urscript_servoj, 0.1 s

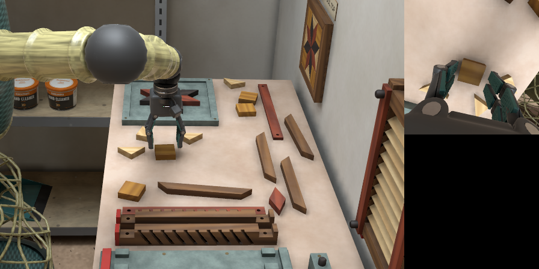R joints 113 42 54 124 93 64 -13, 595 -137 51, 0 0 -100, -100 3 0, 66. Torso joints 583. Base. Camera 407 -1704 1005, 16 85 -51, 99 -16 4
servoj([1.9723, 0.7340, 0.9393, 2.1642, 1.6288, 1.1147, -0.2188])
rq_move(105)
set_torso([0.583])
set_base([0.000, 0.000, 0.0000])

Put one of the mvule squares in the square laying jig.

servoj([1.9691, 0.7326, 0.9372, 2.1629, 1.6249, 1.1122, -0.2175])
set_base([0.000, 0.000, -0.0002])
